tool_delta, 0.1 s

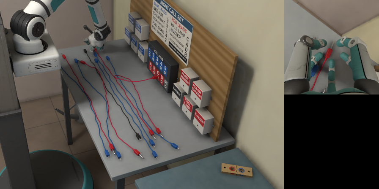R -247 1151 2032, -29 71 64, 96 22 19, 50, tips 0 -33 146, 31 -10 147, 19 27 146, -20 27 146, -31 -10 147. Base. Camera 1201, 3 60 80, 100 -5 0

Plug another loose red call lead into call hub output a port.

R504505502500500500501t500500500i500500500m500500500r501499500l500500500 B500500500
